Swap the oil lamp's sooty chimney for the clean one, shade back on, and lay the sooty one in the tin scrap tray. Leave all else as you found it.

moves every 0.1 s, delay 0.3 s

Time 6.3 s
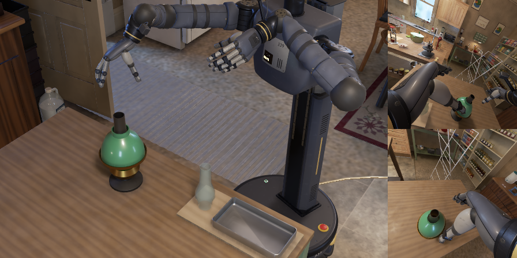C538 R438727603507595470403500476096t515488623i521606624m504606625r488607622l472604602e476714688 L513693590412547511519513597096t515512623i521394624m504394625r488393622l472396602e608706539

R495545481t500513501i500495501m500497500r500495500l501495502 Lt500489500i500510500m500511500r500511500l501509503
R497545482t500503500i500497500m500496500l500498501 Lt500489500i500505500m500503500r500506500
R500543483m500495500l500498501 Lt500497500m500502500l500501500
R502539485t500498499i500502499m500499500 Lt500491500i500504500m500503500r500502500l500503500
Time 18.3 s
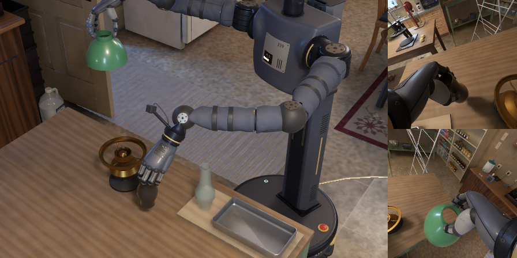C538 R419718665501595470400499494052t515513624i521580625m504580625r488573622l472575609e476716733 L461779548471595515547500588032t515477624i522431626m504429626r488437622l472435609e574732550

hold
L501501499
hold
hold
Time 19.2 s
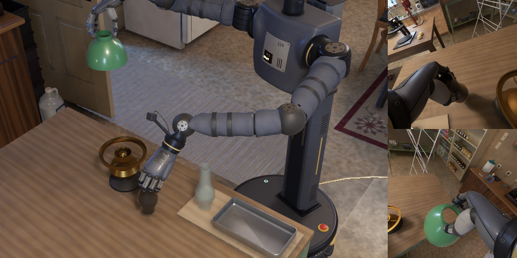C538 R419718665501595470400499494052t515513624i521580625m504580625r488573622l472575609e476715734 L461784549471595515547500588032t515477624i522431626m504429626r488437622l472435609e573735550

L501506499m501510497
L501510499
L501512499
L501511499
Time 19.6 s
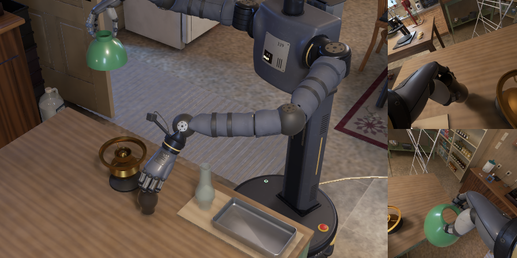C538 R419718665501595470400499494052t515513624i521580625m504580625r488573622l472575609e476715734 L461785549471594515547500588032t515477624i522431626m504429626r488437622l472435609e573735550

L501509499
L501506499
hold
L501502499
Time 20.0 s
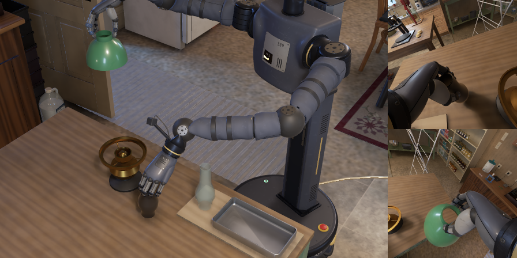C538 R419718665501595470400499494052t515513624i521580625m504580625r488573622l472575609e476715734 L461789549471595515547500588032t515477624i522432626m504429626r488437622l472435609e573737551

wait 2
Lt501489498i499507498m500505498
Lt501500500i500501500m500501500
Lt500501500i500498500m500498500r500498500l500498500
Lt500502500i500497500m500497500r500497500l500497500
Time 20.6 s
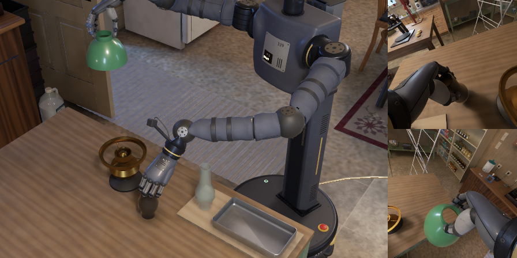C538 R419718665501595470400499494052t515513624i521580625m504580625r488573622l472575609e476715734 L461790548471594515547500588032t515478624i522432626m504429626r488437622l472435609e573738551

Lt500503500i500496500m500496500r500495500l500495500
Lt500507500i500491500m500493500r500489500l500488500
Lt500509500i500489500m500491500r500486500l500483500
Lt500506500m500493499r500487500
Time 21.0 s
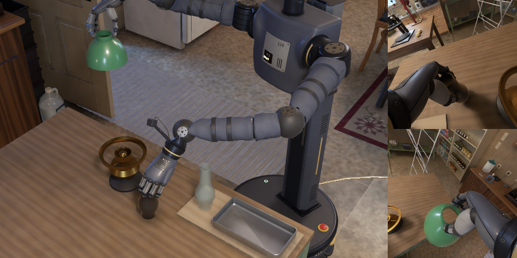C538 R419718665501595470400499494052t515513624i521580625m504580625r488573622l472575609e476715734 L461790549471594515547500588037t515480624i522429626m504427626r488435622l472433609e573738551

Lr500492500
Lr500496500
Li499500500
hold
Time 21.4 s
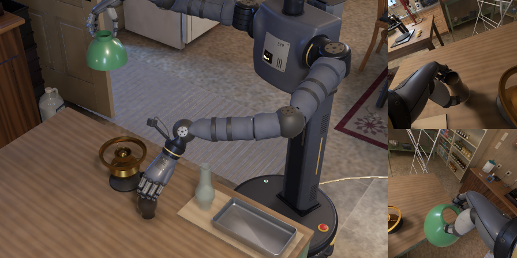C538 R419718665501595470400499494052t515513624i521580625m504580625r488573622l472575609e476715734 L461790549471594515547500588055t515488624i522418626m504418626r488420622l472416610e573738551

L502498498
L504491497
L507481496
L511471494e488478505
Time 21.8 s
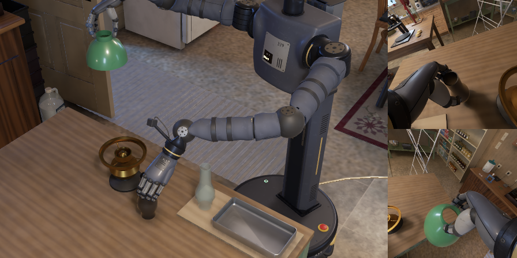C538 R419718665501595470400499494052t515513624i521580625m504580625r488573622l472575609e476715734 L461790549471595515547500588056t515489624i521417626m504417625r488418622l472416610e573738551

L515463492e493473502
L519458492e496473501
L527465495501499500500e501477499
L538478501501498500500e507481496
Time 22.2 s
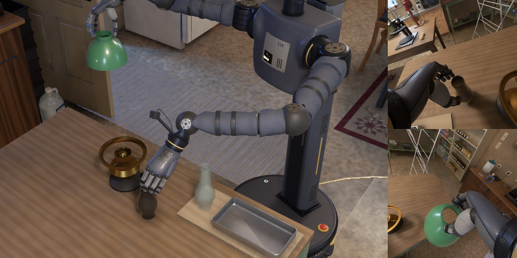C538 R419718665501595470400500494052t515513624i521580625m504580625r488573622l472575609e476716734 L464779547471594515547501588056t515489624i521418626m504417625r488417622l472416610e576734548

L547493506501497499500
L550501508501496499500
L550504509501496500500
L550506509500496500500
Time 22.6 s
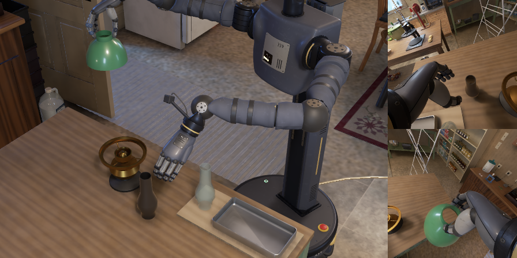C538 R419718665501595470400500494052t515513624i521580625m504580625r488573622l472575609e476716733 L477766547470594514545501589056t515489624i521418626m504417625r488417622l472416609e587726542

L548508508501497499500e508494498
L543509507501498499500e501494500
L534510505e494496501
L523511502501499500500e485496502
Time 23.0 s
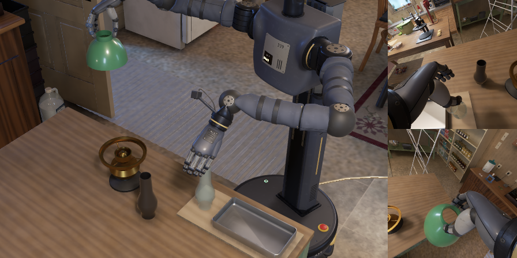C538 R419718665501595470400500494052t515513624i521580625m504580625r488573622l472575609e476716733 L499767552469594512539501592056t515489624i521418626m504417625r488417622l472416609e605727537

L512510500
L504506499
hold
L500502498
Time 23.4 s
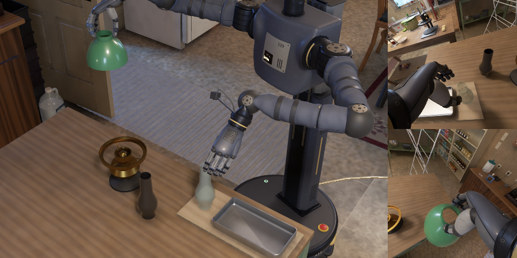C538 R419718665501595470400499494052t515513624i521580625m504580625r488573622l472575609e476716734 L512769554469594512537501593056t515489624i521418626m504417625r488417622l472416609e617727536

hold
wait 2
L500503497
hold
L500503497
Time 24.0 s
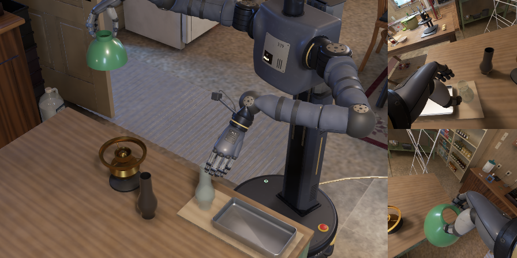C538 R419718665501595470400499494052t515513624i521580625m504580625r488573622l472575609e476716733 L512770554469594512537500593056t515489624i521418626m504417625r488417622l472416609e618727536

hold
hold
L497510499t500498500i500502500m500502500r500502500l500502500
L495519501t500494500
L492527502t500498500
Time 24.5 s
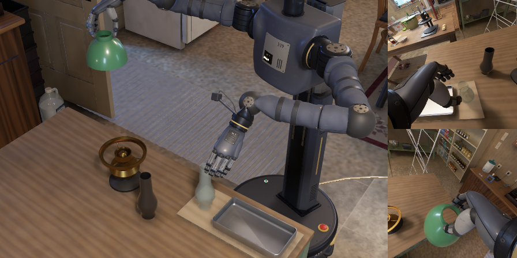C538 R419718665501595470400499494052t515513624i521580625m504580625r488573622l472575609e476716733 L512770554469594512537500593056t515489624i521418626m504417625r488417622l472416609e618727536

L490531502t500493500i500503500m500502500
L491529502t500502500i500501500m500501500
L493524501t500502500
L495519501
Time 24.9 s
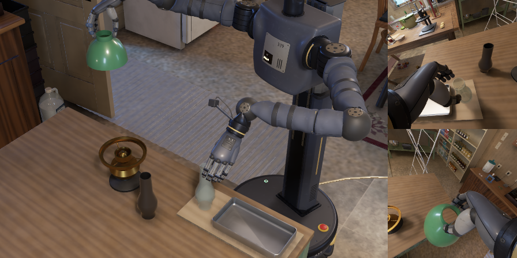C538 R419718665501595470400499494052t515513624i521580625m504580625r488573622l472575609e476716733 L510778555469594512537500593051t515485624i521419626m504419625r488419622l472418610e616730536

L496515500e464500505
L498510499
hold
Rt501528494i499482497m502487496
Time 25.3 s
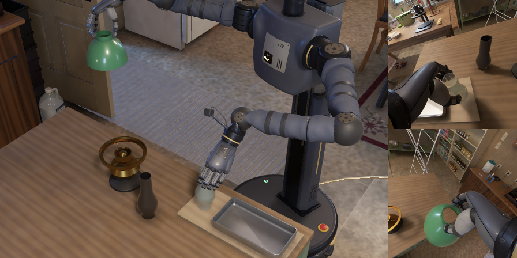C538 R419718665501595470400499494052t515513624i521580625m504580625r488573622l472575609e476716733 L507787557469594512537500593051t515486624i521420626m504420625r488419622l472418610e611735536

hold
Lt500496500i500505500m500504500r500504500l500503500
Lt500495500m500505500r500505500l500504500
Lt500495500i500506500m500505500r500505500
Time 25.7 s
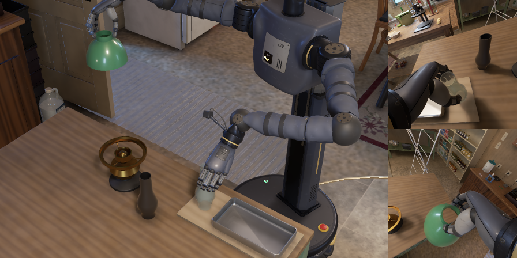C538 R419718665501595470400499494052t515513624i521580625m505580625r488573622l472575609e476716733 L506788557469594512537500593051t515486624i521420626m504420625r488419622l472418610e610735536

Lt500496500i500506500m500505500r500505500l500504500
Lt500496500i500507500m500505500r500505500l500504500
Lt500496500i500507500m500505500r500505500l500504500
Lt500499500i500502499m500505500r500505500l500504500
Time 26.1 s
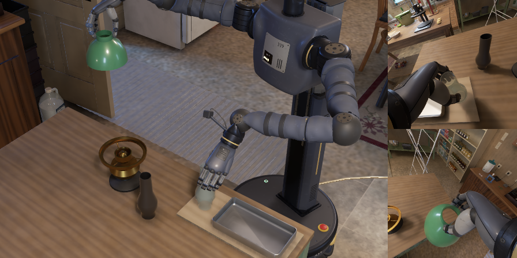C538 R419718665501595470400499494052t515512624i521579625m505580625r488573622l472575609e476716733 L506788557469594512537500593041t515482624i521426626m504425625r488424622l472421609e610735536

Lt500496499i500504499m500501500r500508500l500508500
Lt501487497i500507498m500502499r500506500l500508500
Lt502479495i500511497m500503498
Lt502478495i500513497m500505498
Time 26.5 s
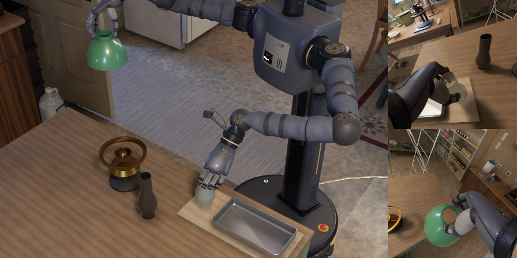C538 R419718665501595470400499494052t515512624i521579625m505580625r488573622l472575609e476716733 L506788557469594512537500593035t515481625i521431626m504430626r488431622l472427610e610734536

L500501498i499514497m500507498r500501500l500502500
L500499498
L500493498i499514496
Rt502529494m500488497 L500485499
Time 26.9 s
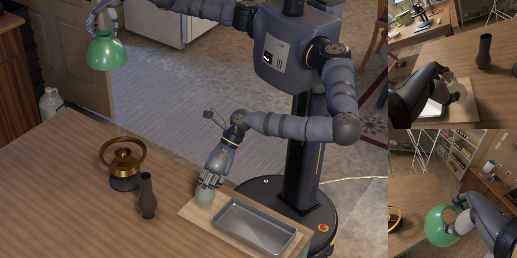C538 R419718665501595470400499494052t515512624i521579625m505580625r488573622l472575609e476716733 L506788557469594512537500593032t515477624i522431626m504429625r488436622l472434610e610735536

L497474500500501500500
L491466502500502500500
L479465509500504500500
L468469514501505499500e436479513
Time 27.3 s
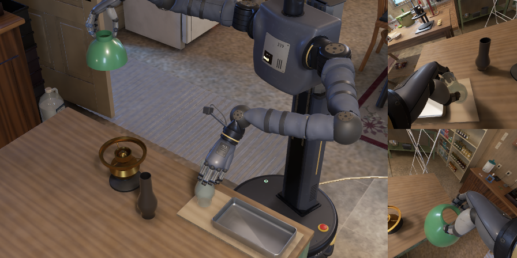C538 R419718665501595470400499494052t515512624i521580625m505580625r488573622l472575609e476716733 L506783557469594512537500593032t515478624i521432626m504429625r488437622l472435610e611733536

Re505505518 L460473517501506499500e430478519
L458474518500506500500e429480523
L459476519500506500500e431482527
L459475518500507501500e433480531
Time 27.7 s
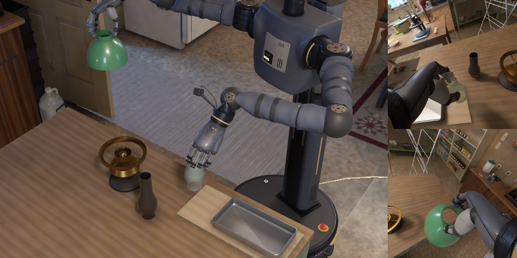C538 R419717665501595470400499494052t515512624i521580625m504580625r488573622l472575609e476716734 L496768562470594514543500590032t515478624i521432626m504429625r488437622l472435610e603728537

L459476518500507501500e435480535
L459476518500507501500
L459476519500506500500
Rt503529494 L459476518500506500500
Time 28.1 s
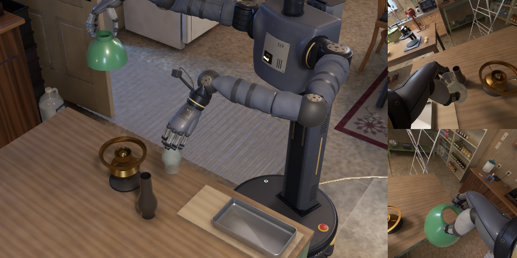C538 R419718665501595470400499494052t515512624i521580625m504580625r488573622l472575609e476715734 L477757570472595517551500586032t515478624i521432626m504429625r488437622l472435610e586722543

L459476518500507501500
L460477518501507501500
L461480518501506501500
L463486517500506501500
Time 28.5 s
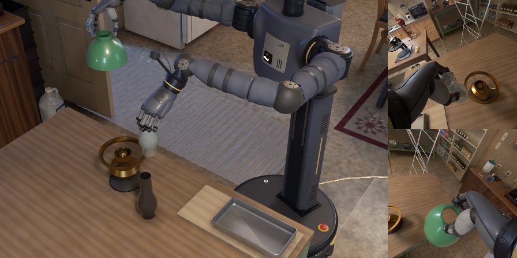C538 R419718665501595470400499494052t515512624i521580625m504580625r488573622l472575609e476715734 L459746579474595519560500580032t515478624i521432626m504429625r488437622l472435610e570717553

R502500498500500499500 L471502514499505501500
L481518509500503501500
L492529503e472505545
L499532499
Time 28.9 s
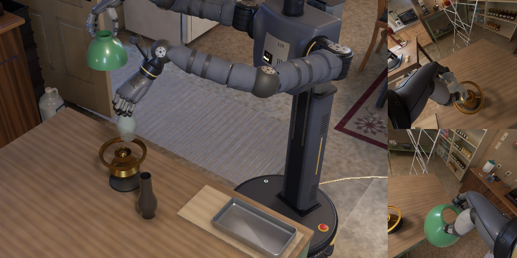C538 R419718665501595470400499494052t516512624i521580625m504580625r488573622l472575609e476715734 L441739588476595522567499574032t515478624i521432626m504429625r488437622l472435610e555713568

L502526497500500501500
L503521498
R501500498 L503512499
hold
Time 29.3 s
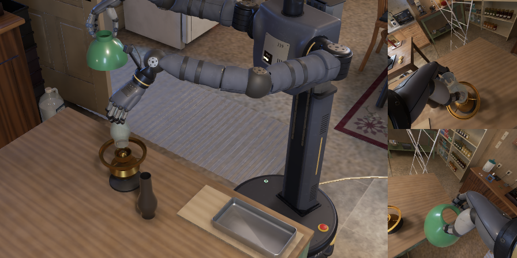C538 R419718665502595470400500494052t516512624i521580625m504580625r488573622l472575609e476715734 L437750590476594523569500573032t515478624i521432626m504429625r488437622l472435610e550717573

hold
hold
hold
hold
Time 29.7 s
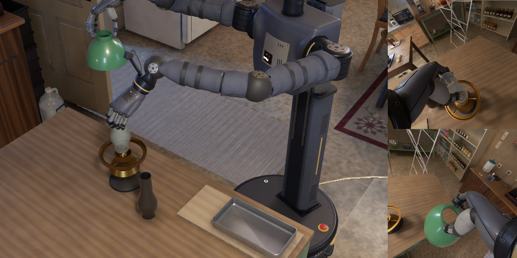C538 R419718665502595469400500494052t516512624i521580625m504580625r488573622l472575609e476715734 L437754590476594523569500573032t515478624i521432626m504429625r488437622l472435610e551720573

L504500500
hold
L504500500
hold
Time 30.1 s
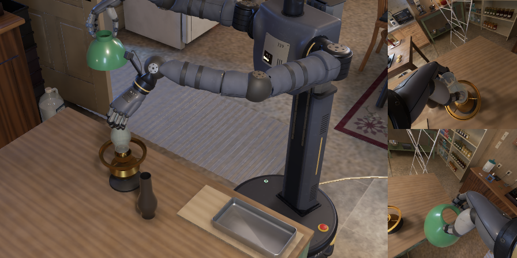C538 R419718665502595469400500494052t516512624i521580625m504580625r488573622l472575609e476715734 L437754590476594523569500573032t515478624i521432626m504429625r488437622l472435610e551720573

hold
hold
L503501498
L503502497500500499500
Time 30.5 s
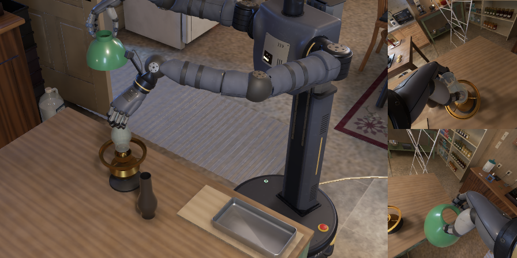C538 R419718665502595469400500494052t516512624i521580625m504580625r488573622l472575609e476715734 L437753590476594523569500573032t515478624i521432626m504429625r488437622l472435610e551720572

L503503497
L503504499
L503505499
L503506499
L503506499
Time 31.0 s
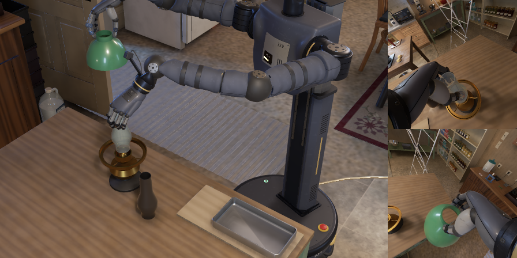C538 R419718665502595469400500494052t516512624i521580625m504580625r488573622l472575609e476715734 L437754590477595523568499573032t515478624i521432626m504429625r488437622l472435610e550720573

L503506499
L503506499
L503506499
Rt501529494 L503506498
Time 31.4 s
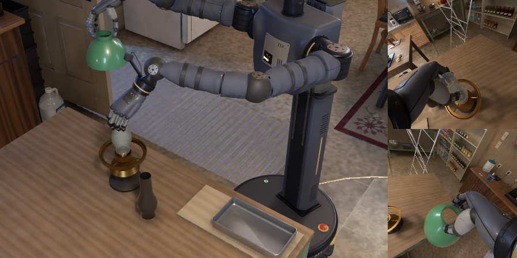C538 R419718665502595469400500494052t516512624i521580625m504580625r488573622l472575609e476715734 L437756590477595523569499573032t515478624i521432626m504429625r488437622l472435610e550721573

L503506498
L504506498
L504506499
L503506499
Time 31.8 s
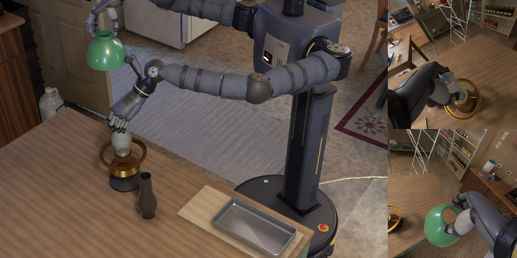C538 R419718665502595469400500494052t516512624i521580625m504580625r488573622l472575609e476715734 L437758590477595523569499573032t515478624i521432626m504429625r488437622l472435610e550722573

L503506499
L503506499
L503506499
L503505499t501479495m501507498
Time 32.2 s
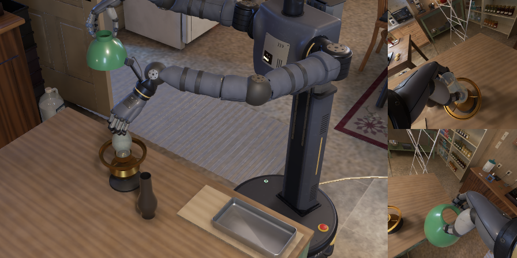C538 R419718665502595469400500494052t515512624i521580625m504580625r488573622l472575609e476715734 L437760590477595523569499573032t515478624i521432626m504429625r488437622l472435610e551723572

hold
hold
Lt501480495i499512497m501506498
Lt500490498i499506499m500503499
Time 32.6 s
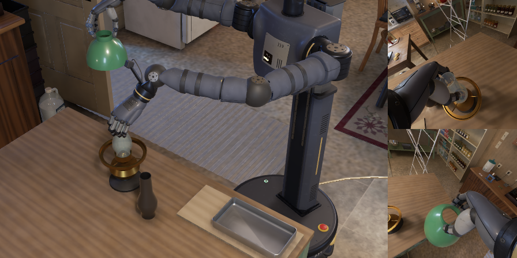C538 R419718665502595469400500494052t515512624i521580625m504580625r488573622l472575609e476715734 L437762590477595523569499573032t515478624i521432626m504429625r488437622l472435610e551724572

Lt501500500i500499500m499500500
Lt500502500i500499500m500499500r500498500l500498500
Lt500503500i500498500m500497500r500496500l500496500
Lt500503500i500497500m500496500r500495500l500495500
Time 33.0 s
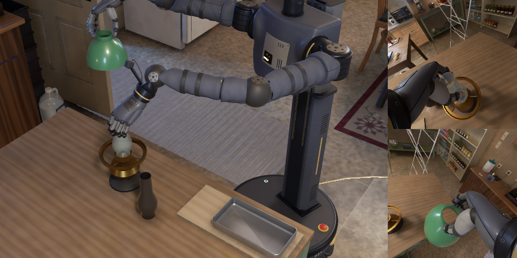C538 R419718665502595469400500494052t515512624i521580625m504580625r488573622l472575609e476715734 L437762590477595523569499573033t514478624i521431626m504429625r488437622l472435610e551724572

L503502498t500507500i500489499m500492500r500489500l500488500
Lt500508500i500488499m500492500r500488500l500486500
Li500492500m500494500r500488500l501489499
Li500497500r500492500l500492499
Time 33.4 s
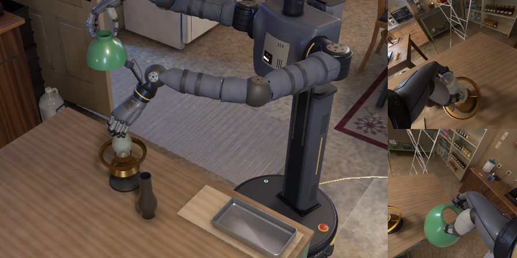C538 R419718665502595469400500494052t515512624i521580625m504580625r488573622l472575609e476715734 L437762590477595523569499573040t514482624i521428626m504425625r488432622l472431610e551724572

Lt501501500l500496500
hold
hold
R503500493 L504496498
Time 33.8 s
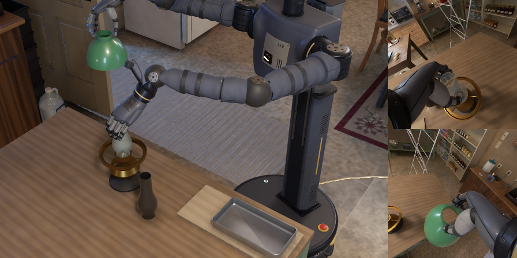C538 R419718665502595469400500494052t515512624i521580625m504580625r488573622l472575609e476715734 L437762590477595523569499573056t514489624i521418625m504418625r488418622l472416609e551724572

R504500485500499500500 L506488496
R507501474500498500500 L509477493
R509501465501498500500 L512466489e486475525
R512501456501497500500 L517468482502499503500e494477512
R513501451500496500500 L524478475504497508500
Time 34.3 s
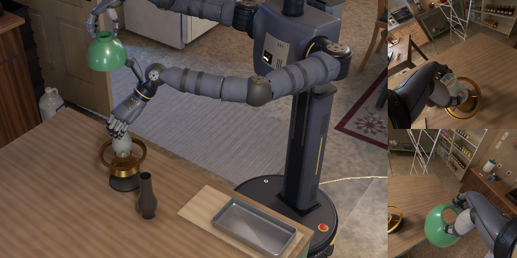C538 R420718663502595469400500494052t515512624i521580625m504580625r488573622l472575609e476715732 L438759589477595522569499573056t515489624i521418625m504418625r488418622l472415609e551723572

R513501448500496499500 L529498469506494511500
R513501447500497499500 L531515467508493513500
R513501448500497500500 L530526468509493515500
R512501449500497500500 L530529469510493515500
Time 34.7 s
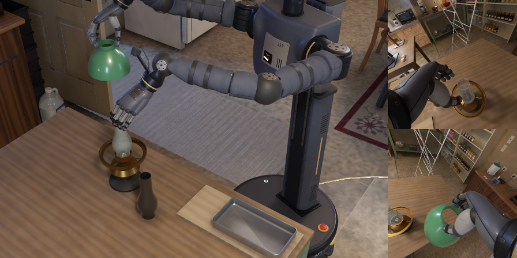C538 R424718646503595470401499490052t515512624i521580625m504580625r488573622l472575609e474714720 L444747583471593524567501574056t515489624i521418625m504418625r488418622l472415609e559718563

R512501450500496500500 L530528470510493515500e521524488
R512501450500496500500 L530528469509493515500e521523491
R513501449500497500500 L529529469509493515500e518526495
R512501449500497500500 L529529469509493515500e518529498
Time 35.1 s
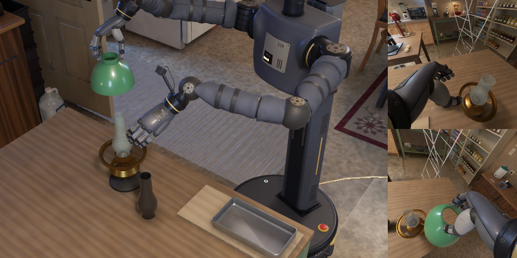C538 R429718624505595470401500485052t515512624i521580625m504580625r488573622l472575609e474711703 L456754570450581530557505582056t515489624i521418625m504418625r488418622l472415609e578729547

R511506452500497500500 L529529469509493515500
R510513457499497500500 L528529469509493515500
R507523468499498500500 L524530472509493516500
R503531481 L520532476509493516500
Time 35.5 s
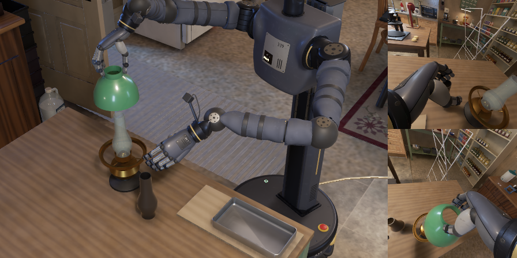C538 R434719603506595471402500480052t515512624i521580625m504580625r488573622l472575609e478708685 L468765558430563533547506588056t515489624i521418625m504418625r488418622l472415609e598742540

R500536492e484530529 L511535483509493515500
R499536497500499500500 L501536490508493514500
R499531498 L495531497506494511500
R499523499 L495523499505495508500e477540532
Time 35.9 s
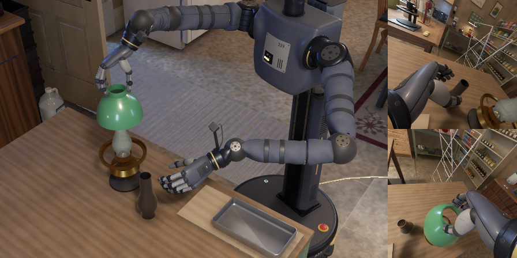C538 R438728590507595471403500477052t515512624i521580625m504580625r488573622l472575609e481712675 L478776546415541532537504593056t515489624i521418625m504418625r488417622l472415609e613758542

R501513498 L496514499503497505500e479527524
L499508499
hold
hold
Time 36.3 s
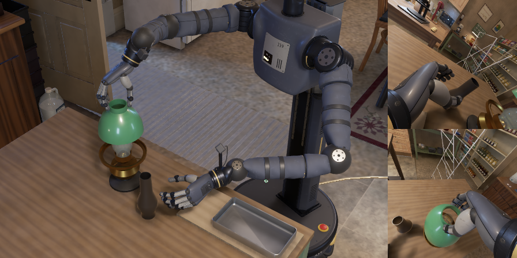C538 R437741590507595471403500476052t515512624i521580625m504580625r488573622l472575609e479720678 L477787544407524528529500596056t515489624i521418625m504418625r488417622l472415609e613777553

hold
hold
L500503499
R499500498 L499504498
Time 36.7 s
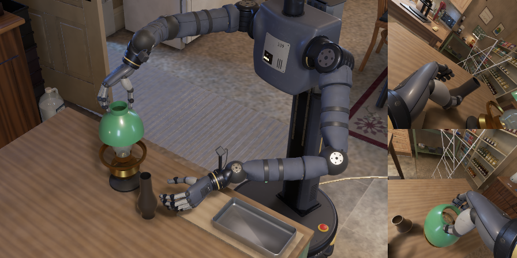C538 R438742590507595471403500476052t515512624i521580625m504580625r488573622l472575609e479721678 L477789544406523527528500596056t515489624i521418625m504418625r488417622l472415609e612780556

hold
hold
hold
R500507497 L493504501
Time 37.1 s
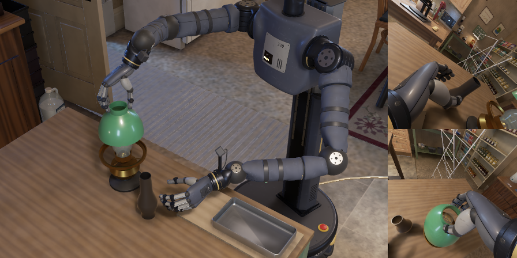C538 R437742590507595471403500476052t515512624i521580625m504580625r488573622l472575609e479721678 L477789544406523527528500596056t515489624i521418625m504418625r488417622l472415609e612780556

R499514497499500500500 L485506503
R498523498t502529494i500483497m500488497 L476508507
R498529499 L472508508
R500531498 L475507507
